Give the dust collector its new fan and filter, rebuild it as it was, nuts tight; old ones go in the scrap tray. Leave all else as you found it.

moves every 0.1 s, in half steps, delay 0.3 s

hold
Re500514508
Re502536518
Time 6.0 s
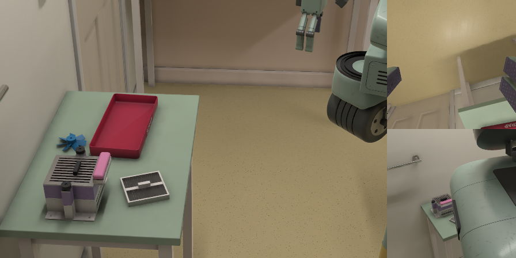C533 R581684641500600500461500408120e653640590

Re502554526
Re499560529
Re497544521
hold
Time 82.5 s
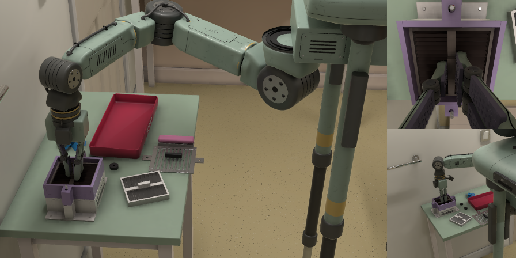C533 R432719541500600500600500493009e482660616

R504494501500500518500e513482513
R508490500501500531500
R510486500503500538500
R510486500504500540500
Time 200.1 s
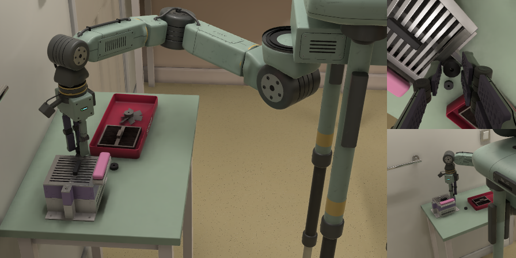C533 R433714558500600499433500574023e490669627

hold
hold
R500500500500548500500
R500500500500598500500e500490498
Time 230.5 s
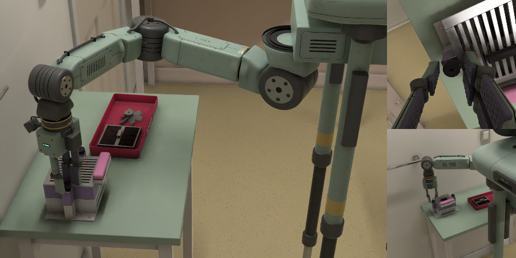C533 R431714523500600500535500594031e474665602

R500500502500384500469e500506502
R500500500500418500500
R500500500500456500500
R500500500500484500500
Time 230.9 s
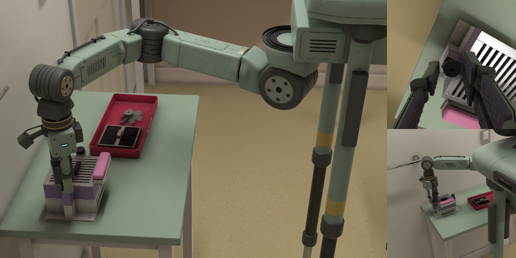C533 R431714524500600500451500587031e474666603

hold
hold
R502500500500548500500
R502500500500598500500e500492498
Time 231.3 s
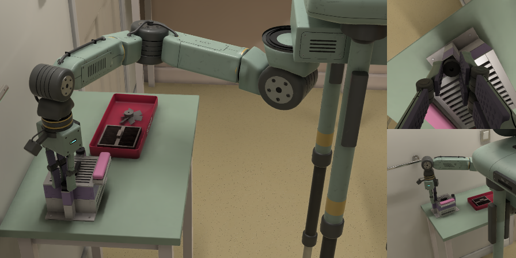C533 R431714524500600500421500561021e473667602

R501500498500622500500
R500500498500624500500e502484501
R500500498500624500500
R500500500500622500500
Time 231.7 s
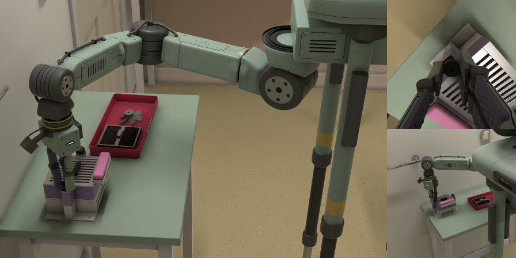C533 R431714524500600500444500583020e473667602

R500500500500622500500e503490503
R500500500500624500500
R500500500500622500500e502486501
R498500500500622500500
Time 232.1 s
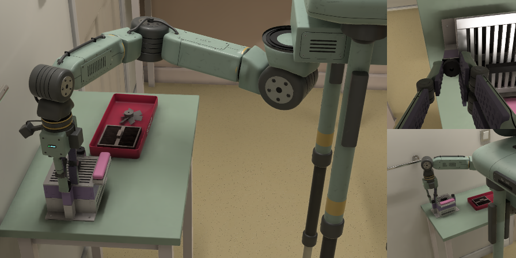C533 R431714523500600500528500596020e474665602

R498500500500624500500e502486501
R498500500500622500500
R499500502500624500500e505484505
R500500502500622500500
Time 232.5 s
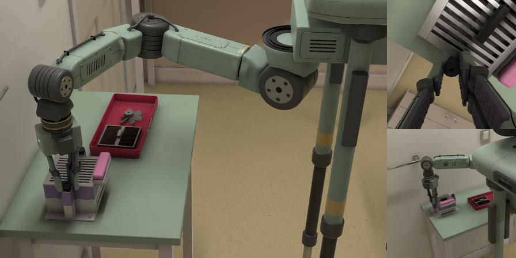C533 R431714523500600500592500540020e474663602

R500500502500624500500e505482503
R500500502500624500500
R500500502500626500500e505482503
R500500502500624500500
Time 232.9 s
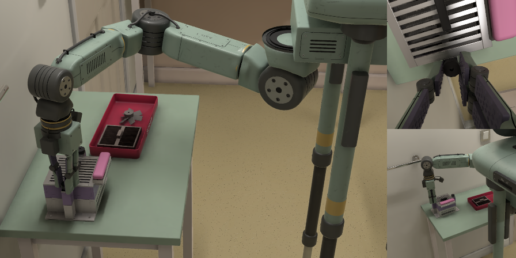C533 R431714523500600500590500456020e474660602

R500500502500624500500e504480501
R502500501500624500500
R502500501500622500500e506476501
R502500501500624500500
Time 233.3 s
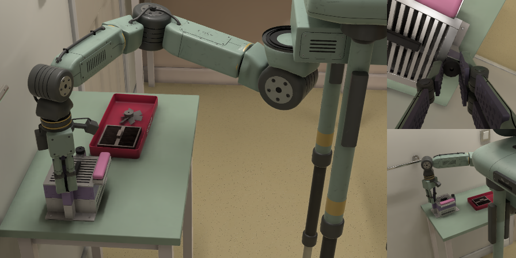C533 R431714524500600500524500403020e475657602

R502500501500622500500e506476499
R502500501500622500500
R502500500500622500500e505476495
R502500500500616500511
